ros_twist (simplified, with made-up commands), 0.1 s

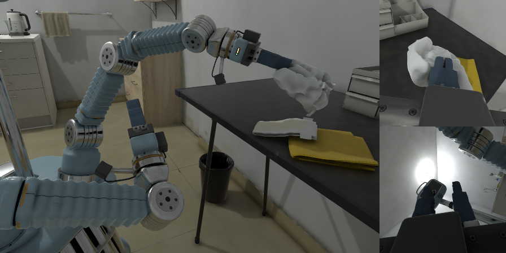R 450 -18 910, -57 61 55, -25 50 -83, 30. L 754 160 1006, 96 -2 -27, -2 -100 0, 2. Camera 741 -458 1104, -31 86 -41, 94 34 1

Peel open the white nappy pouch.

right_twist: {linear: {x: 0.000, y: 0.001, z: 0.000}, angular: {x: 0.00, y: 0.00, z: 0.00}}
right_gripper: {position: 0.030}
left_twist: {linear: {x: -0.111, y: 0.184, z: -0.053}, angular: {x: 0.01, y: 0.23, z: 0.17}}
left_gripper: {position: 0.000}
